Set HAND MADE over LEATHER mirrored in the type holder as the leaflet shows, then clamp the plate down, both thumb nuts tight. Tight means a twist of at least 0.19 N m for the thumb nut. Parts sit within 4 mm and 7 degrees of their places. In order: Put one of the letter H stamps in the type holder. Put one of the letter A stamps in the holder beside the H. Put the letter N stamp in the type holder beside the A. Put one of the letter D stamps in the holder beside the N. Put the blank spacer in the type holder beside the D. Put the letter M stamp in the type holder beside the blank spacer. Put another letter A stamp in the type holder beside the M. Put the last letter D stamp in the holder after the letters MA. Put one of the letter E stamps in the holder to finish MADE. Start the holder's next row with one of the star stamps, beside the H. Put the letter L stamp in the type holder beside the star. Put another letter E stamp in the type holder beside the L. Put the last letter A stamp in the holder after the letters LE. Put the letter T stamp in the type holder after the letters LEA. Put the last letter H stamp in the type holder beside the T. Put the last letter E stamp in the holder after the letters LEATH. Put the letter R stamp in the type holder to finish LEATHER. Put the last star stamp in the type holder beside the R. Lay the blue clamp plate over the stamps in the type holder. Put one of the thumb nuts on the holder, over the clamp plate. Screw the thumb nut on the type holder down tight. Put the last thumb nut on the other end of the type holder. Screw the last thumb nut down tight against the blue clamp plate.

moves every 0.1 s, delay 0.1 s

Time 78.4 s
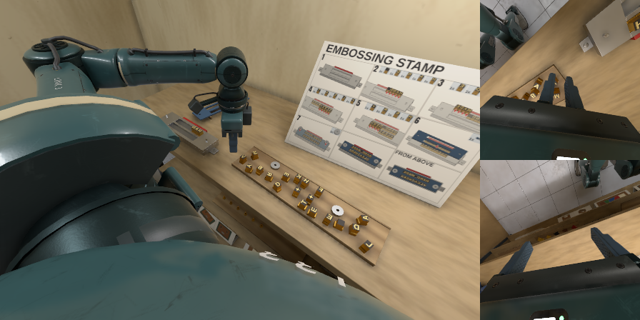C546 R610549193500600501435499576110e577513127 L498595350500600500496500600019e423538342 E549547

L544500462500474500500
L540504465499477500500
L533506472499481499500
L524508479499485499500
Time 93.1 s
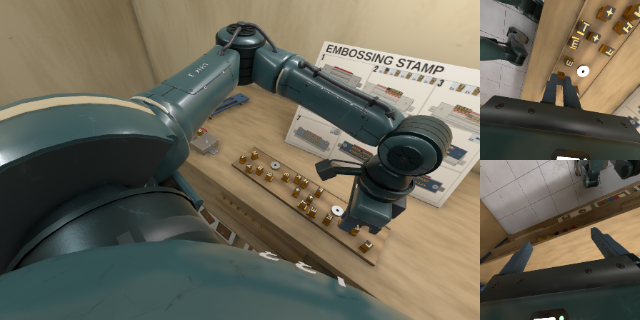C546 R610549193500600501435499576110e577513127 L554597297499600500551501586013e499534348 E549547

hold
L500502500
L500504500
L500505500
L500505499
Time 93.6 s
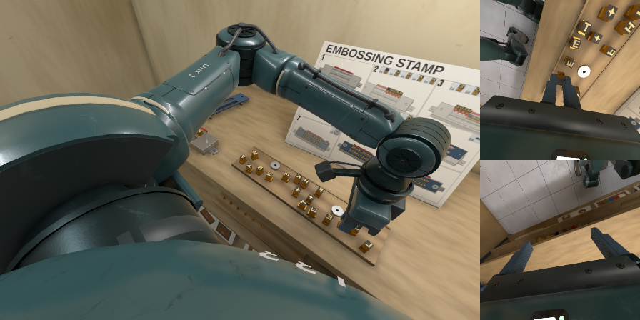C546 R610549193500600501435499576110e577513127 L554598297499600500551501586013e500534348 E549547

L500506499
L500506500
L500505500
L500505500
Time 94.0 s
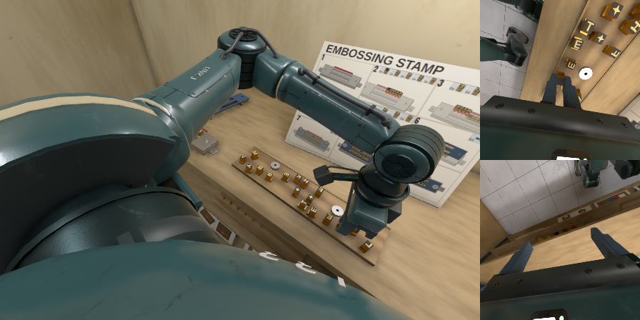C546 R610549193500600501435499576110e577513127 L554601296499600500551501586013e500536348 E549547

L500506500
L500506500
L500505500e503499498
L500504500
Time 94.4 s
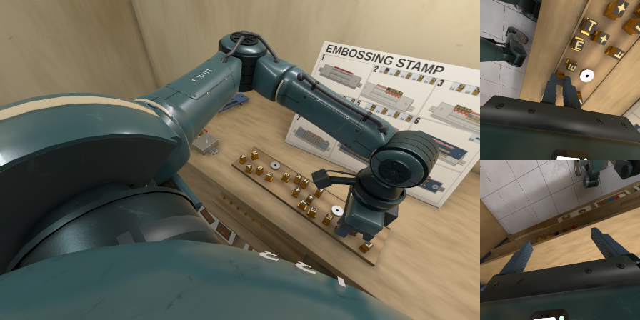C546 R610549193500600501435499576110e577513127 L554603296499600500551501586013e500537348 E549547

L501503500
L500503501
L500500500
hold
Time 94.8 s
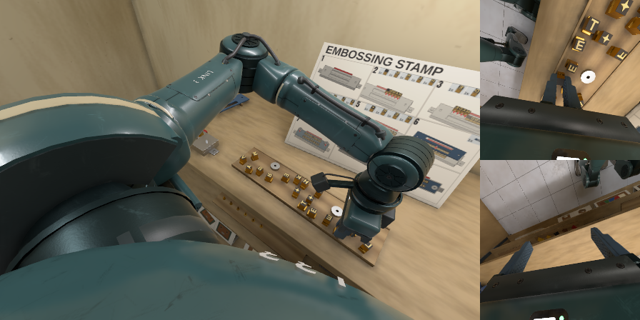C546 R610550193500600501434499576110e577513127 L554605296499600500551501586013e500537348 E549547

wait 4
L500500500500500500510
L500500501500500500505
hold
hold
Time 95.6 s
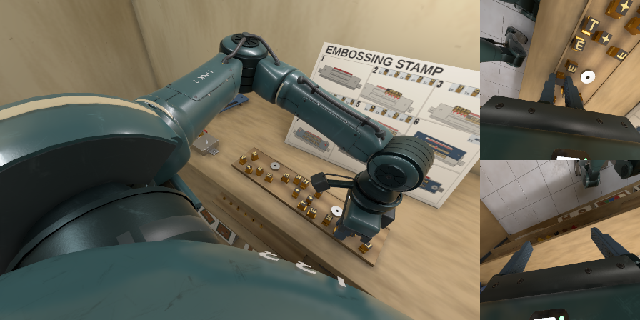C546 R610550193500600501434499576110e577513127 L554605296499600500551501586018e500537348 E549547

hold
L500495500
L500488500
L500484499500498500500
L500486499500494500503
